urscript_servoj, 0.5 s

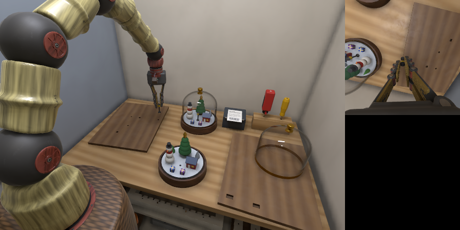R joints 4 29 28 73 0 49 -20, 696 -45 158, 0 0 -100, -27 96 0, 13. Torso joints 285. Base. Camera -164 -379 668, 81 24 -54, 27 -96 -3
servoj([0.0711, 0.5115, 0.4898, 1.2782, 0.0047, 0.8576, -0.3468])
rq_move(230)
set_torso([0.285])
set_base([0.000, 0.000, 0.0000])

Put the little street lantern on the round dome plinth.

servoj([0.1785, 0.2838, 0.5548, 1.5058, -0.0025, 0.7982, -0.7953])
rq_move(242)
set_base([0.000, 0.000, 0.0001])
